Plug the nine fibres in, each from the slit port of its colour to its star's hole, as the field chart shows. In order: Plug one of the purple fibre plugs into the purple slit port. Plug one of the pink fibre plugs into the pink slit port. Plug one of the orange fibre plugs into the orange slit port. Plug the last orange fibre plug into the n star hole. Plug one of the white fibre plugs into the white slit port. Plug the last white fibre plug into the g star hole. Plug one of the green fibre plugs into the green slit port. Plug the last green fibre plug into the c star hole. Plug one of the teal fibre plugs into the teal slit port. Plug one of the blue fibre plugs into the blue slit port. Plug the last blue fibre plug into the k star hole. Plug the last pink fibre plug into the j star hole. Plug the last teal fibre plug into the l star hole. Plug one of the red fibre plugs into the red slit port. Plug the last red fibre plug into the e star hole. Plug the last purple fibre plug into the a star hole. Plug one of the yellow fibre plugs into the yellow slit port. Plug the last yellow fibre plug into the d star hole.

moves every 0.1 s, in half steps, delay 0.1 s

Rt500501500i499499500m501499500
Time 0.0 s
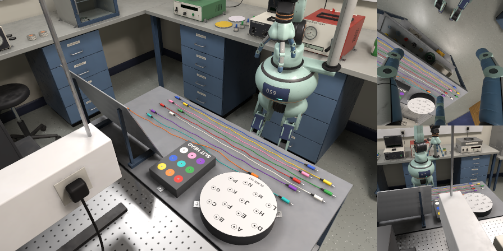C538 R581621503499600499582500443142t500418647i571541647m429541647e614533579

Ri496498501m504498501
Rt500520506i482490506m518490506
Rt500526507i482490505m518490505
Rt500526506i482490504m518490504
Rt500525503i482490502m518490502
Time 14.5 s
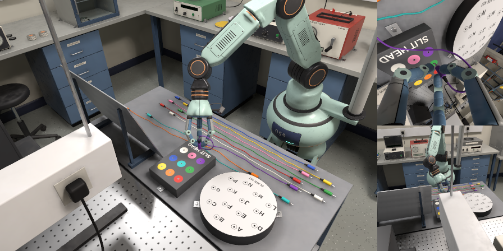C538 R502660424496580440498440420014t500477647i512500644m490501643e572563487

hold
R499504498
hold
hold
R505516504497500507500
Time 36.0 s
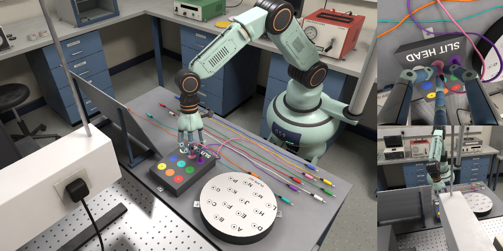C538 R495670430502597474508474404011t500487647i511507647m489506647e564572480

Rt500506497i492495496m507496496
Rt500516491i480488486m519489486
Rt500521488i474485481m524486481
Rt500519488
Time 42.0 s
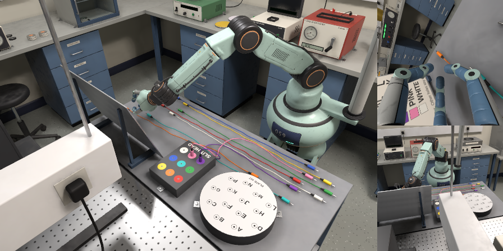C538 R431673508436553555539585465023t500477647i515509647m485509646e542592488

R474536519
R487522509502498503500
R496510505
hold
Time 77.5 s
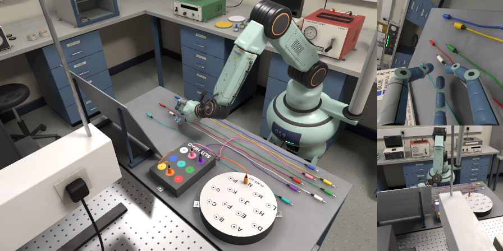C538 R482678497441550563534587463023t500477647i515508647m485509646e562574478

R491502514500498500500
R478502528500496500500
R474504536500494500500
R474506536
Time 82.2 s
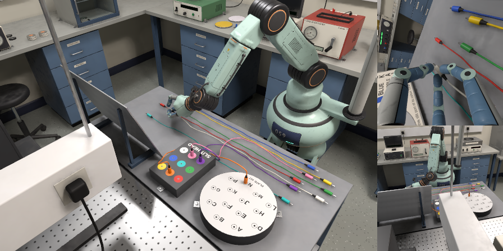C538 R474672498445563555539577450014t500477647i512501645m490500643e564570484

R515442442452516478500
R514452441451516476500
R513462439451516476500
R511468440451516476500
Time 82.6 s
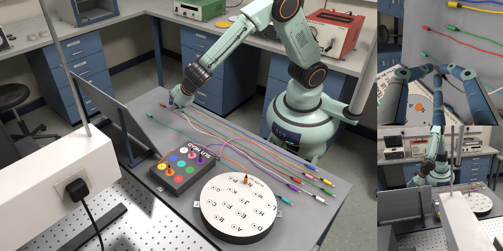C538 R478662485462586534542548423014t500477647i512501645m490500643e571563488

R511470440451516476500
R511472440451516476500
R512472437451516476500
R513474439451516476500
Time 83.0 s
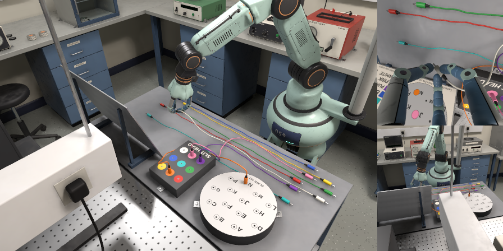C538 R481656471480598504537512408014t500477647i512501645m490500643e571563491

R513478439448516476500
R513480439451516476500
R514486433451516476500
R514498431451516476500
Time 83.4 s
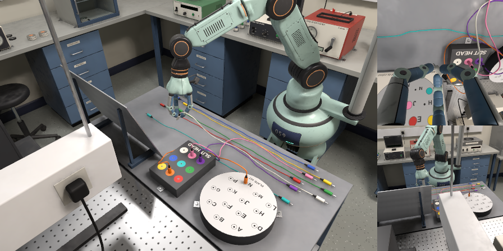C538 R484651456494595470525472407014t500477647i512501645m490500643e568564493

R512518432451516476500
R510536436454516477500
R508550453467512485500
R505554469481506491500
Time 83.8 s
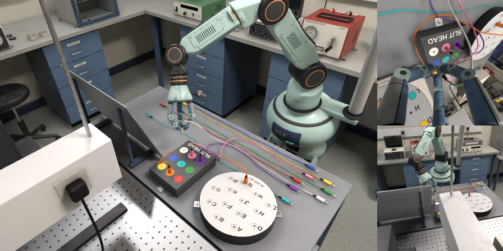C538 R487657442503582443510443419014t500477647i512501645m490500643e562569492

R504546482492502496500
R502534489
R501520494
R500508497
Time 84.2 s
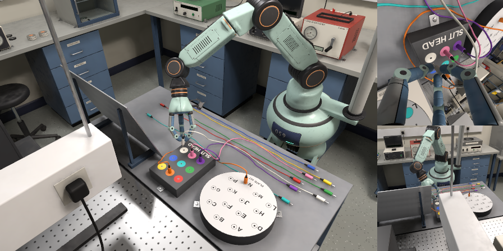C538 R487665439504580440508440421014t500477647i512501645m490500643e558572491

hold
hold
hold
hold
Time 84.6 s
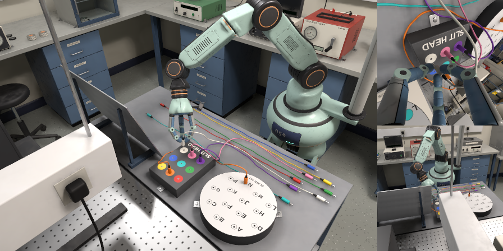C538 R487665438504580440508440421014t500477647i512501645m490500643e558572491

hold
hold
hold
hold
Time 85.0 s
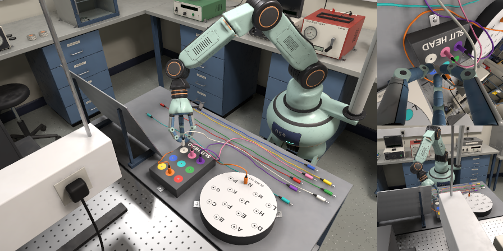C538 R487665438504580440508440421014t500477647i512501645m490500643e558572491

hold
hold
R501502502499500498500
R501508504498500494500
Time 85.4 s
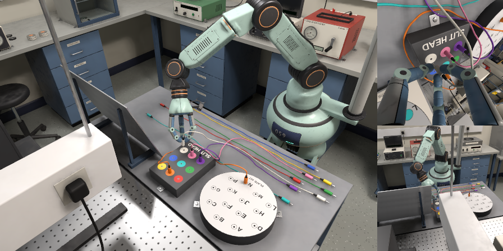C538 R487665439504580440508440421014t500477647i512501645m490500643e558572491

R502514506497500490500
R501514504
R500510500
R499506496
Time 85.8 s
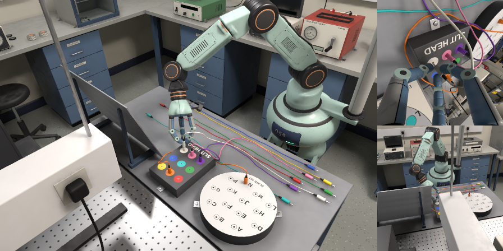C538 R487667439508579439505438421014t500477647i512501645m490500643e556574491

R496506495
R496506495
R498506497
R500506500
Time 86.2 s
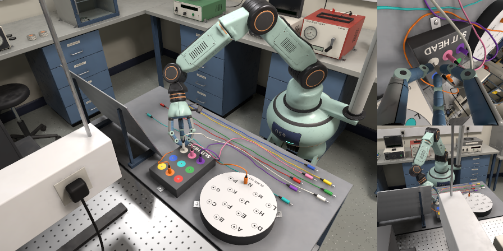C538 R487669438508579439505438421014t500477647i512501645m490500643e555575491

R501510502
R500512503
R500512503
R501510502
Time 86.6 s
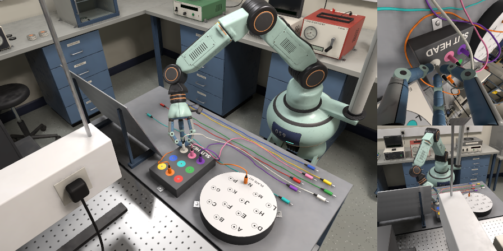C538 R487670439508579439505438422014t500477647i511502645m490500643e554576491

hold
hold
hold
hold
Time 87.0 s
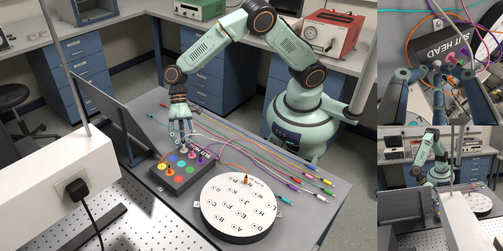C538 R487670439508579439505438422014t500477647i511502645m490500643e554575491

Ri507504499m493504499
hold
Ri507504499m493504499
Ri508504499m493504499
Ri507504500m492505500
